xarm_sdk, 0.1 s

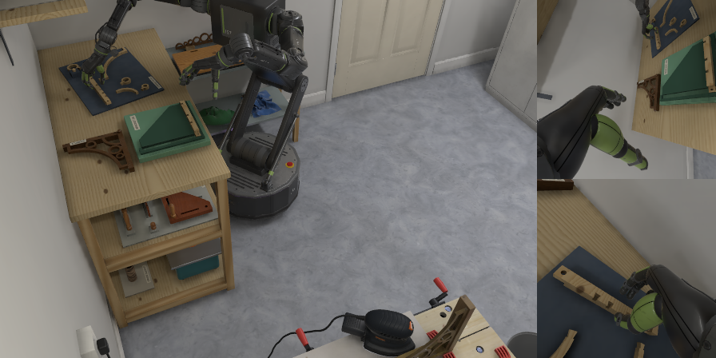R 484 -504 57, 0 0 -100, 91 -41 0, 31, tips 15 24 125, 24 70 126, 6 69 126, -10 40 66, -21 39 60. L 612 194 361, 40 -13 -91, -1 99 -14, 96, tips 15 12 123, 21 -106 124, 4 -106 125, -13 -107 122, -28 -104 102. Base. Camera 1728 1132 1370, -61 -36 -71, -52 86 0
right.set_servo_cartesian([484.4, -504.3, 56.7, -179.8, -0.1, 65.8])
right.set_gripper_position(275)
right.move_thumb(14.8, 23.7, 124.7)
right.move_index(24.0, 70.0, 125.6)
right.move_middle(6.1, 69.5, 125.6)
right.move_ring(-10.0, 39.9, 66.0)
right.move_little(-21.1, 38.7, 59.8)
left.set_servo_cartesian([611.8, 193.9, 361.3, -171.2, 23.3, -176.0])
left.set_gripper_position(850)
left.move_thumb(15.0, 12.0, 123.1)
left.move_index(21.1, -105.7, 124.2)
left.move_middle(4.0, -106.2, 125.3)
left.move_ring(-12.6, -106.9, 121.5)
left.move_little(-28.2, -104.4, 102.2)
base.move(0.0, 0.0, 0.0)

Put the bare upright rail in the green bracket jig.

right.set_servo_cartesian([484.5, -503.8, 46.3, -179.8, -0.1, 65.9])
right.set_gripper_position(281)
right.move_thumb(15.5, 24.0, 124.7)
right.move_middle(6.0, 69.6, 125.7)
right.move_ring(-10.1, 39.8, 66.0)
right.move_little(-20.8, 38.7, 59.8)
left.set_servo_cartesian([612.0, 194.0, 361.1, -171.2, 23.3, -176.0])
